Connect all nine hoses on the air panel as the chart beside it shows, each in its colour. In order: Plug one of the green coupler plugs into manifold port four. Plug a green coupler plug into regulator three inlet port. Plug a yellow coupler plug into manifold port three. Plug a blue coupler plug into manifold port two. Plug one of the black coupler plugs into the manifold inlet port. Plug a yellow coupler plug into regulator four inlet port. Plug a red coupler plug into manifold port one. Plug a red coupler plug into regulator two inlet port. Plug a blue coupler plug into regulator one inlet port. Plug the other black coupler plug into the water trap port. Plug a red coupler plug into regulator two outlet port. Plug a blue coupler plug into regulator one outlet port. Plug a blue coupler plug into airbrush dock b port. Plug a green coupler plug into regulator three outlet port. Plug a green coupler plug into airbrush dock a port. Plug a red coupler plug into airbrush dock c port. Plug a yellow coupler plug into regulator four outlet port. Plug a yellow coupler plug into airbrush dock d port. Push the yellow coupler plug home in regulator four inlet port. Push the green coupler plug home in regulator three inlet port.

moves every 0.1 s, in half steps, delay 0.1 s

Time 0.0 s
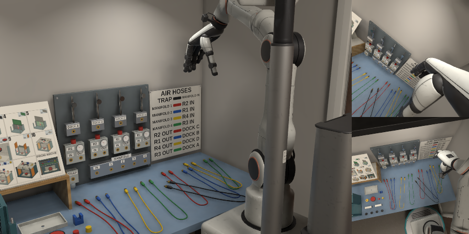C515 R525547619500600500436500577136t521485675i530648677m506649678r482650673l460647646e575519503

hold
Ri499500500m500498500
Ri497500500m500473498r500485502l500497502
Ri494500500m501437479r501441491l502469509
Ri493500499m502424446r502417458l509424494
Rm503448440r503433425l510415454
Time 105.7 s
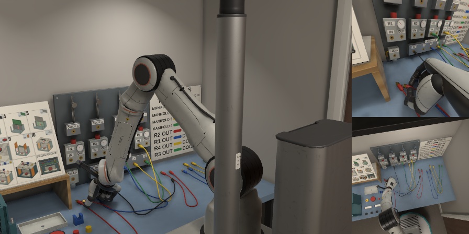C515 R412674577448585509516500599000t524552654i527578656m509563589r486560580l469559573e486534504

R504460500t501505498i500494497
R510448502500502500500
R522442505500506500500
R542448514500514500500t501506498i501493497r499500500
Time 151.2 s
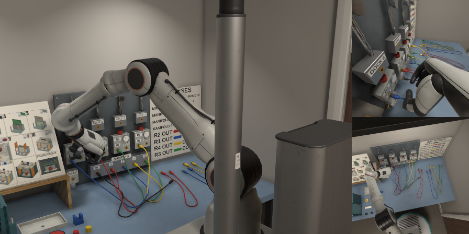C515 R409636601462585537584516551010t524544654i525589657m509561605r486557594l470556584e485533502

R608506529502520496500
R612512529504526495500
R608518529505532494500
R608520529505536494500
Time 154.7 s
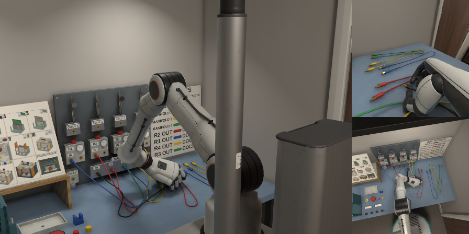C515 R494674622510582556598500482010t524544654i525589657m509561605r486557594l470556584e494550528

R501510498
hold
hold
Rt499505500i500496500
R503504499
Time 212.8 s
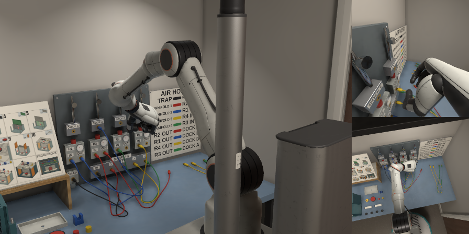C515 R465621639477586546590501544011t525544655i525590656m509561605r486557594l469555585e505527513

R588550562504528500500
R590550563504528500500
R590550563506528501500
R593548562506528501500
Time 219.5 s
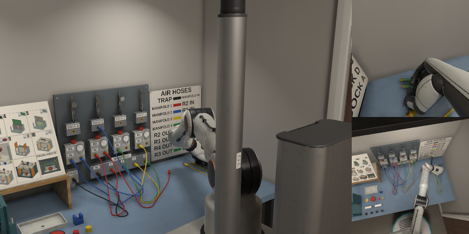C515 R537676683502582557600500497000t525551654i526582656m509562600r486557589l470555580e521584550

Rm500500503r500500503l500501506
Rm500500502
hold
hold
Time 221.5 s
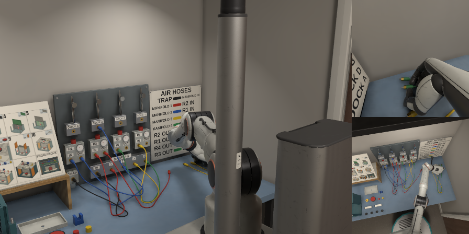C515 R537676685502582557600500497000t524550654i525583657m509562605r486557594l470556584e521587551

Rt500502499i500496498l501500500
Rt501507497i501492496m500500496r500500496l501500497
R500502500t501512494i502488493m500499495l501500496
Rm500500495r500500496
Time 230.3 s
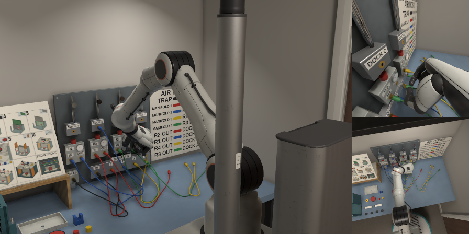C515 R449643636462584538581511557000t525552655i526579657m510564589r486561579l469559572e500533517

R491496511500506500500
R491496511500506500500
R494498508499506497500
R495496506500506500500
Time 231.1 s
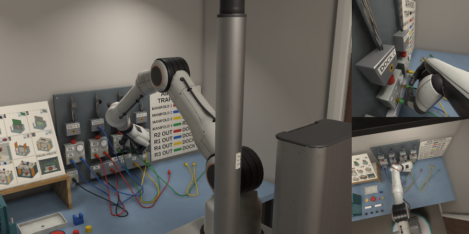C515 R446643640465585540585511552000t524553655i526579657m510564589r486561579l469559572e497538519

hold
hold
hold
R498498499t503517491i503483490
R496496498t504519490i504482489
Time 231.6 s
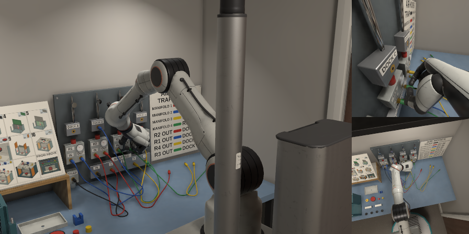C515 R446642640465585540585511552000t524553655i526579657m510564589r486561579l469559572e496538520

Rt503519490i500480488
R495496498t505519490
R498498499t506517491i502481488
R497498501t505514493i502484490
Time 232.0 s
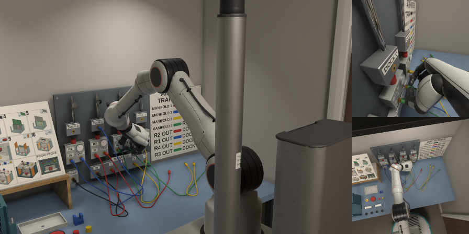C515 R445642640465585540585511552000t522554655i527580658m510564589r486561579l469559572e496538520

R497498503t505516492i502482488
R495496506t506518491i503480487
R492494507t505519490i501479486
R490496507
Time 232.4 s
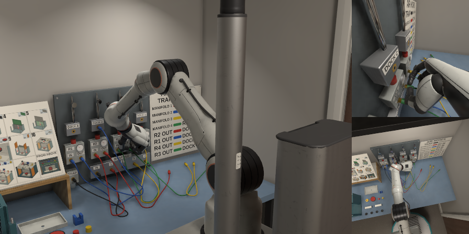C515 R445642641465585540585511552000t522553655i527580658m510564589r486561579l469559572e496539520

R494498508i504480487
R493496510
hold
hold
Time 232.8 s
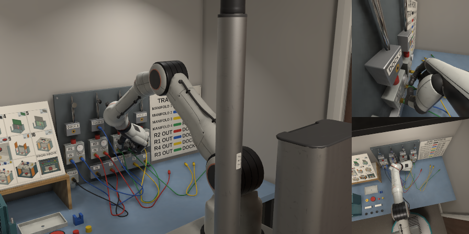C515 R444643642465585539585511552000t523554655i528580658m510564589r486561579l469559572e495541521

hold
R493492506
hold
R493492506
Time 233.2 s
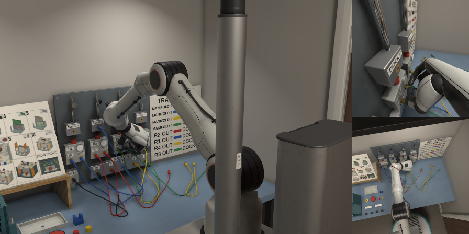C515 R444643642465585540585511552000t523554655i528580658m510564589r486561579l469559572e495541521

hold
R495492502t507519490
hold
R494494504
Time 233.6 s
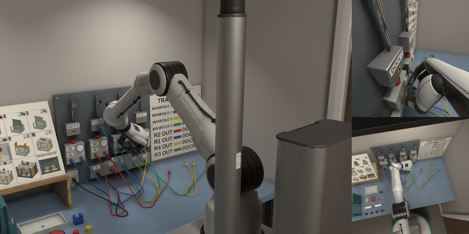C515 R444642643465585540585511552000t523554655i528580658m510564589r486561579l469559572e495541521

R494494504
R493494506
R493494506
R493492506
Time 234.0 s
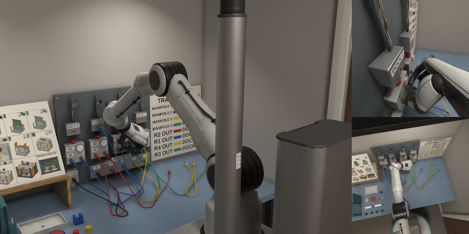C515 R444642643465585540585511552000t523554655i528580658m510564589r486561579l469559572e495541522

R492492507
hold
Rt508519490
R493494506
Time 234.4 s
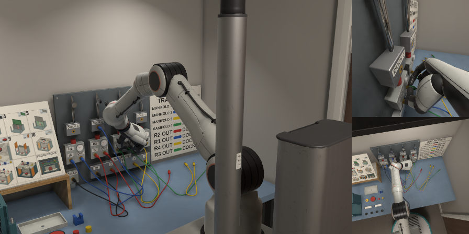C515 R443642643465585540585511552000t524553655i528580658m510564589r486561579l469559572e495542522

hold
Ri502479486
R495494502
R498494499
R500494496
R502494495
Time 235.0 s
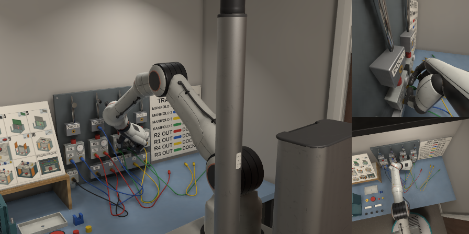C515 R443642643465585540585511552000t524553655i528580658m510564589r486561579l469559572e495541522

R502494495
hold
hold
R501498498
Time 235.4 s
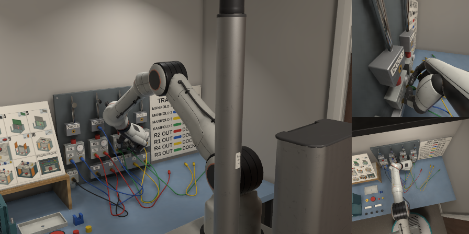C515 R443642643465585540585511552000t526553655i528580658m510564589r486561579l469559572e495541521

hold
hold
hold
hold
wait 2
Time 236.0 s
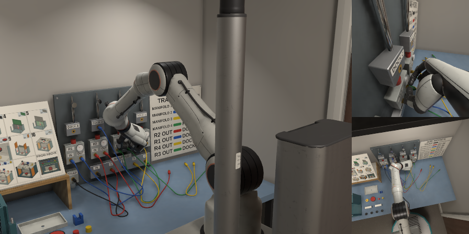C515 R443643643465585540585511552000t526553655i528580658m510564589r486561579l469559572e495541521

hold
Rt505518491
Rt502509496i500490494
Rt500499500i500500501
Ri500501500
Rt501498500i501502500
Rt500497500i500503500
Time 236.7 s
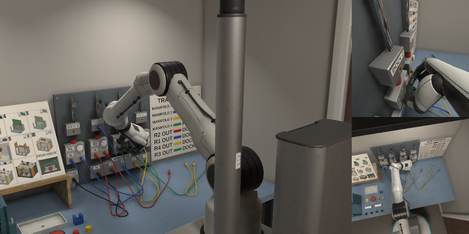C515 R443642643465585540585511552000t526553655i527580658m510564589r486561579l469559572e495541521

Rt500496500i500504500
Rt499492500i499509499m500498507r500499502l500499502
Rt499494500i498507499m499499508r500497509l501497508
Rt499497499i498503499m499500508r500498507l501498506
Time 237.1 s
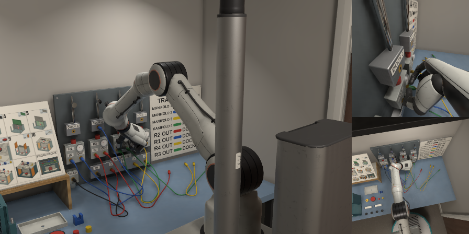C515 R443642643465585540585511552008t526546655i527588657m510563593r486560581l468558573e495541521

Rt499499499m500500508l502497505
Rm500499507r500498505l501498504
Rt499500500m500499505
R508494493r500498504
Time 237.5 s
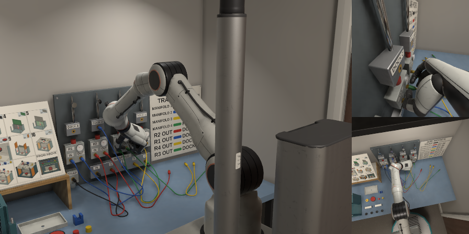C515 R443642643465585540585511552011t525544654i525589657m509562603r486557589l470554581e495541521

R515488482m500500502r500500503l501501502
R527480479
R541472481r500501502l500501502
R558472498500502500500
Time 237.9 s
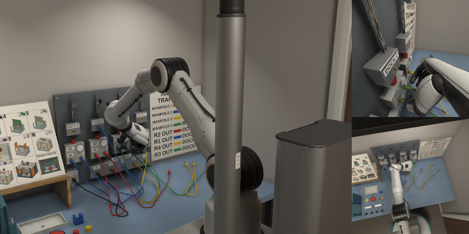C515 R447640639465585540585511552010t524544654i525589657m509562605r486557593l470555584e499534518

R570474516500504500500
R585488531501512498500
R598502540502524496500
R606516543503534497500
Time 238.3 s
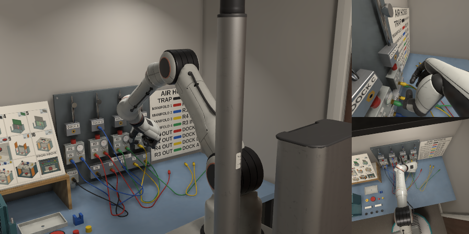C515 R462636642467584542587510548010t524544654i525589657m509562605r486557594l469556585e504531518

R605526539504540495500
R605532539504546495500
R604532538505550494500
R605534539506550492500
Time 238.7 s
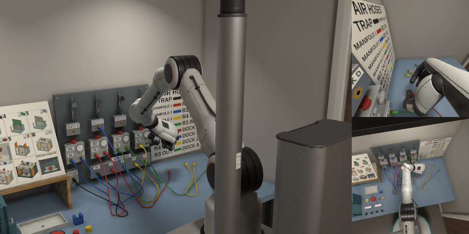C515 R489642653485584552598506517010t524544654i525589657m509562605r486557594l469556585e506541528

R605536539503550493500
R603536540503548493500
R603538540503544493500
R601540539504538495500
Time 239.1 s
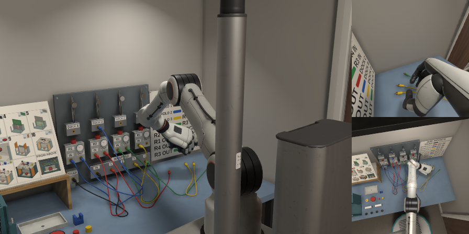C515 R513650661510583555598501481010t524544654i525589657m509562605r486557594l469556585e509561541

R599540538503532497500
R590542534503520499500
R575544529
R556544523
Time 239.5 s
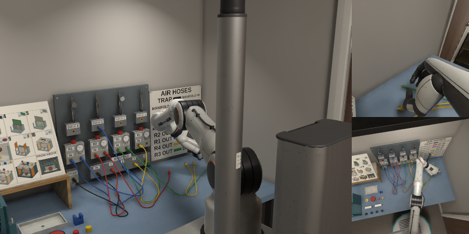C515 R535659669522583552592500461010t524544654i525589657m509562605r486557594l469556585e516581549

R528544515503500499500
R512540508
R502530501
R498516499
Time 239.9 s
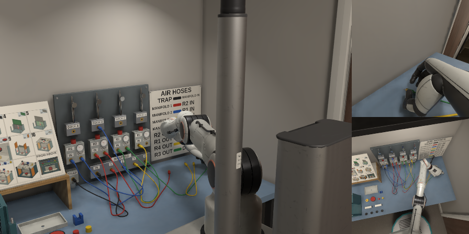C515 R541669672522582552592500461010t524544654i525589657m509562605r486557594l469556585e517592550

hold
hold
hold
hold
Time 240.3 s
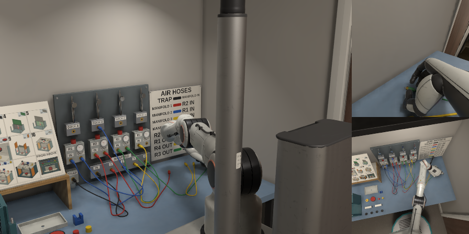C515 R541671672522582553592500461010t524544654i525589657m509562605r486557594l469556585e517593550

hold
R500496496
hold
R500496496
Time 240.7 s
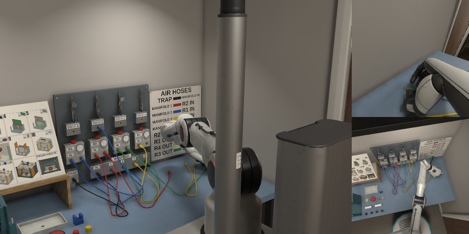C515 R541671672522582553592500461010t524544654i525589657m509562605r486557594l469556585e517592550

hold
hold
R501502492500498500500
R504508486500496500500
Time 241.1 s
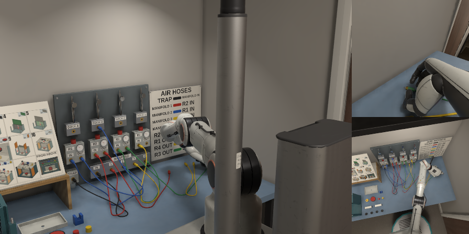C515 R541671671522582553592500462010t524544654i525589657m509562605r486557594l469556585e517590550

R503514488
R501516494
R499516497
R501514498
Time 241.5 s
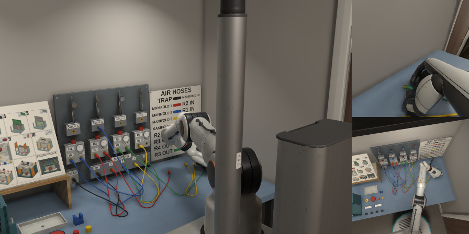C515 R541675670521582553593500463010t524544654i525589657m509562605r486557594l469556585e517589550

R502508496
hold
Rl501500500
Ri499500500
Rt500502500i500497500
R499502497t500505500i500495500
hold
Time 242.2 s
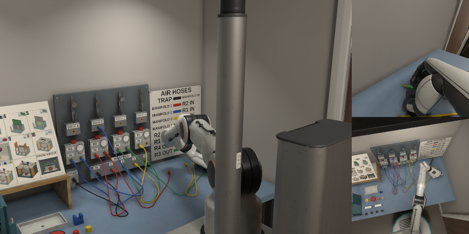C515 R541676670521582553593500463008t524545654i525588657m509562605r486557594l470556585e517590550

Ri501495500
Rt500502500i501495500
Rt500502500i501495500
R501502498t499503500i500495500
